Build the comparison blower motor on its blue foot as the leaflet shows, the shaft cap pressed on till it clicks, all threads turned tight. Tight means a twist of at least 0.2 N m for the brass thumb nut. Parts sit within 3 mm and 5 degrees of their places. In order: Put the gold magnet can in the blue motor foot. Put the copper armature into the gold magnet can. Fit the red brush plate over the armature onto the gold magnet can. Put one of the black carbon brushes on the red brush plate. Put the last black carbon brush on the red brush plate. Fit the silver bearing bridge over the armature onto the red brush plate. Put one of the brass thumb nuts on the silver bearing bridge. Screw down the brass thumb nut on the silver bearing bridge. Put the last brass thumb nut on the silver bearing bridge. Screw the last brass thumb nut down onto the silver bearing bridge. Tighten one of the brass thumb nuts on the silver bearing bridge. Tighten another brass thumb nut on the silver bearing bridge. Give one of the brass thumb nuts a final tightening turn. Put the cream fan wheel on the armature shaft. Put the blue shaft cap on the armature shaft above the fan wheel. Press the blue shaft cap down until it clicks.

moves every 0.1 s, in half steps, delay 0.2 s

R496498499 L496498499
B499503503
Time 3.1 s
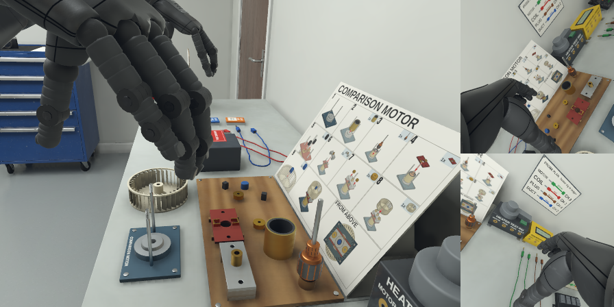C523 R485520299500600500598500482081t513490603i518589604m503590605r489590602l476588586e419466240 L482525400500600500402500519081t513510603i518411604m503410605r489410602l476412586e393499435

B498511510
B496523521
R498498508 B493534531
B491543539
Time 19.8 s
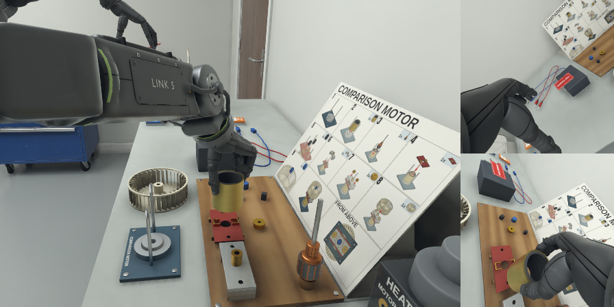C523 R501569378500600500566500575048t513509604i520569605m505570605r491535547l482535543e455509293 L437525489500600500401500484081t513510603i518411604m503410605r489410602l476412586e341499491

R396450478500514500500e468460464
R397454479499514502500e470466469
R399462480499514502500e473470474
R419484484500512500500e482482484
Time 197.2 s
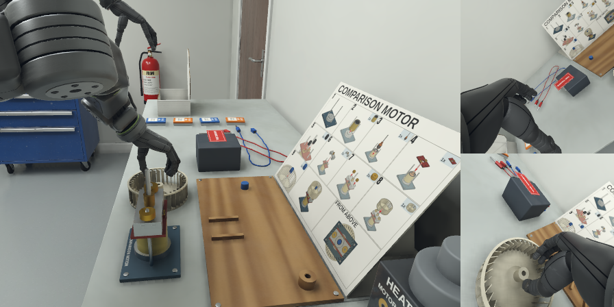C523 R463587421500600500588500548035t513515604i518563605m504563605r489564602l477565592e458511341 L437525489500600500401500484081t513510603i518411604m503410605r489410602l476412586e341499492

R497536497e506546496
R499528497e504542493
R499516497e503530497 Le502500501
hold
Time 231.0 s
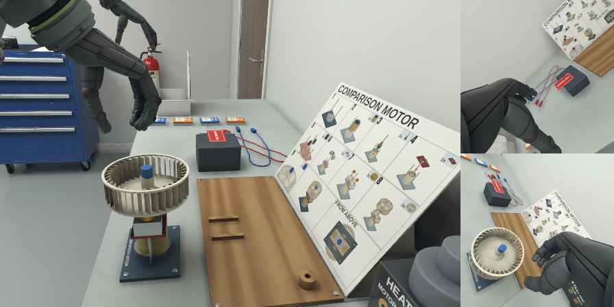C523 R468534351500600500578500563026t512520604i517559605m503559606r489559602l477560592e433507264 L437525489500600500401500484081t513510603i518411604m503410605r489410602l476412586e341500492

done
